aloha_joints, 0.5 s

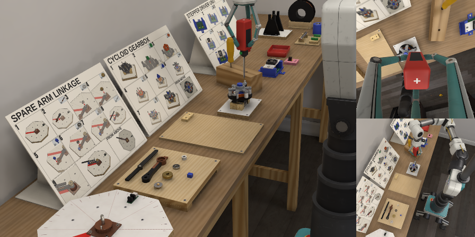R joints 100 64 -82 116 -81 102 13, 412 -241 229, 0 0 -100, -76 -65 0, 36, tips 0 -28 198, 23 14 199, -15 10 198. Torso joints 338. Camera -207 1316 770, 46 -77 -44, -87 -48 -6
[1.748, 1.115, -1.439, 2.025, -1.411, 1.775, 0.226, 0.21, 0.000, -0.028, 0.198, 0.023, 0.014, 0.199, -0.015, 0.010, 0.198, 0.338]

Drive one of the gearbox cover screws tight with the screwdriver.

[1.752, 1.104, -1.443, 2.052, -1.436, 1.781, 0.249, 0.12, 0.000, 0.007, 0.185, -0.023, -0.017, 0.173, 0.026, -0.015, 0.174, 0.338]
